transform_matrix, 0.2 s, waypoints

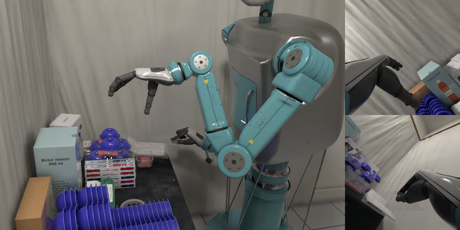R 304 -339 65, 86 -35 -37, 34 -15 93, 0, tips 13 39 126, 17 52 126, 6 44 68. L 540 95 426, 53 0 -85, -85 0 -53, 96, tips 15 12 123, 21 -106 124, 4 -106 125. Camera 610 962 755, -20 -90 -39, -98 20 5
right matrix: 0.382 0.345 0.858 0.304 0.924 -0.145 -0.353 -0.339 0.003 0.927 -0.374 0.065; gripper: 0.000; thumb: 0.013 0.039 0.126; index: 0.017 0.052 0.126; middle: 0.006 0.044 0.068
left matrix: -0.001 -0.849 0.528 0.540 -1.000 0.001 -0.001 0.095 0.001 -0.528 -0.849 0.426; gripper: 0.096; thumb: 0.015 0.012 0.123; index: 0.021 -0.106 0.124; middle: 0.004 -0.106 0.125

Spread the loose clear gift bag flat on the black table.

right matrix: 0.383 0.294 0.876 0.309 0.924 -0.128 -0.361 -0.335 0.006 0.947 -0.320 0.149; thumb: 0.016 0.058 0.120; index: 0.019 0.036 0.120; middle: 0.006 0.044 0.064
left matrix: 0.001 -0.853 0.522 0.541 -1.000 0.000 0.001 0.094 0.000 -0.522 -0.853 0.426
